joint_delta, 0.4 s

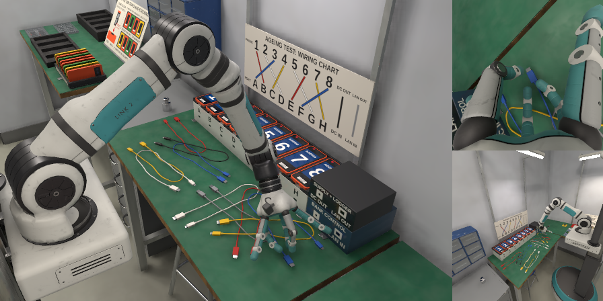R joints -5 53 101 -54 51 -34, 558 -113 46, -7 -64 -77, 9 76 -64, 33, tips 0 -24 147, 109 -35 133, 14 20 147, -15 20 147, -109 -35 133. Torso joints 737. Base. Camera 50 -676 861, 41 71 -57, 86 -51 -1

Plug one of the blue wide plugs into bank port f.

R503529485488491515495t500503499i504499496m498498499r502498499l496499496 B500500500
